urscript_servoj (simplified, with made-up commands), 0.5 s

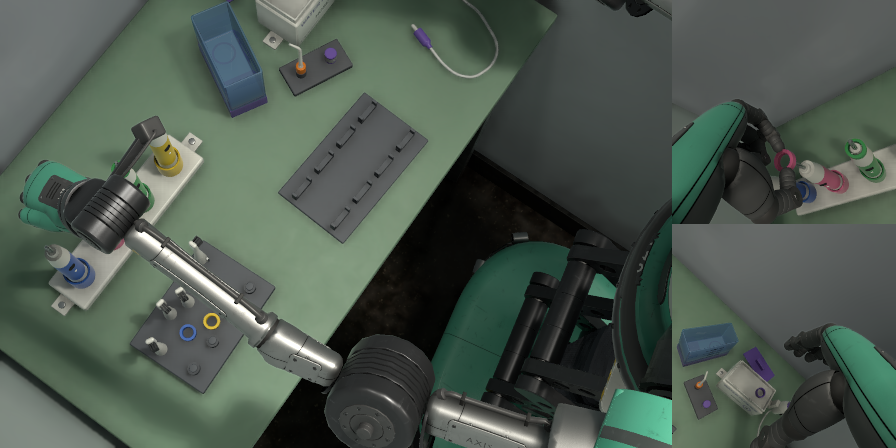R joints 66 27 -21 96 34 -109 22, 575 -224 354, 0 0 -100, 100 0 0, 96, tips 15 -12 123, 21 106 124, 4 106 125, -13 107 122, -28 104 102. L joints 79 10 -35 36 33 -66 10, 749 184 210, 1 -4 -100, -100 4 -1, 9, tips 17 -29 106, 18 -63 108, 7 -43 69, -10 -41 61, -22 -40 56. Torso joints 285. Base. Camera 344 348 1309, 9 -24 -97, -91 -42 2
right: servoj([1.1538, 0.4708, -0.3611, 1.6759, 0.5976, -1.9010, 0.3904])
right: rq_move(0)
right: set_thumb([0.015, -0.012, 0.123])
right: set_index([0.021, 0.106, 0.124])
right: set_middle([0.004, 0.106, 0.125])
right: set_ring([-0.013, 0.107, 0.122])
right: set_little([-0.028, 0.104, 0.102])
left: servoj([1.3822, 0.1751, -0.6058, 0.6243, 0.5776, -1.1494, 0.1726])
left: rq_move(232)
left: set_thumb([0.017, -0.029, 0.106])
left: set_index([0.018, -0.063, 0.108])
left: set_middle([0.007, -0.043, 0.069])
left: set_ring([-0.010, -0.041, 0.061])
left: set_little([-0.022, -0.040, 0.056])
set_torso([0.285])
set_base([0.000, 0.000, 0.0000])

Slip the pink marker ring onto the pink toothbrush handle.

right: servoj([1.1536, 0.4710, -0.3601, 1.6753, 0.5986, -1.9010, 0.3900])
left: servoj([1.3769, 0.1641, -0.6078, 0.5940, 0.5689, -1.1105, 0.1710])
left: rq_move(238)
left: set_thumb([0.017, -0.030, 0.105])
left: set_index([0.018, -0.060, 0.107])
left: set_middle([0.006, -0.043, 0.069])
left: set_little([-0.021, -0.040, 0.056])
set_base([0.000, 0.000, -0.0001])
